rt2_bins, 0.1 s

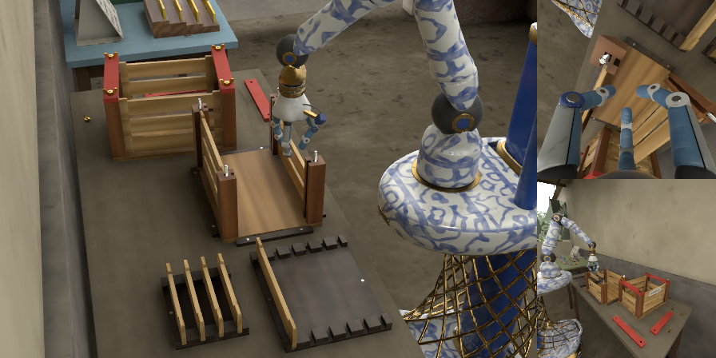R 397 -155 1005, -1 -1 -100, 100 0 -1, 35, tips 0 -26 147, 22 13 146, -22 13 146. Base. Camera 818 1202 1953, -21 -78 -59, -97 26 0

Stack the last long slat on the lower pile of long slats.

0 136 148 127 128 128 128 191 128 128 128 128 128 128 128 128 128 128 128 128
